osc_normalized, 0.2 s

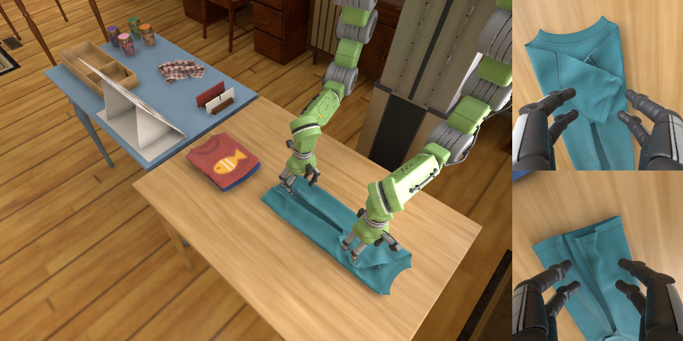R 372 -114 60, 1 1 -100, -95 32 -1, 67, tips 18 -45 147, 18 38 147, -18 35 147, -18 -36 147. L 427 171 73, 0 0 -100, 97 -23 0, 71, tips 18 47 147, 18 -40 147, -18 -37 147, -18 40 147. Base. Camera 934 279 972, -43 -46 -78, -70 71 -4

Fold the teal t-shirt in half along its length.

[-0.059, -0.035, 0.022, 0.006, -0.004, -0.199, 0.21, 0.000, 0.039, 0.000, 0.000, -0.024, 0.000, 0.000, -0.019, 0.000, 0.000, 0.019, 0.000, 0.048, -0.156, 0.045, -0.004, 0.003, -0.144, 0.17, 0.000, -0.036, 0.000, 0.000, 0.044, 0.000, 0.000, 0.022, 0.000, 0.000, -0.045, 0.000, 0.000, 0.000, 0.000]
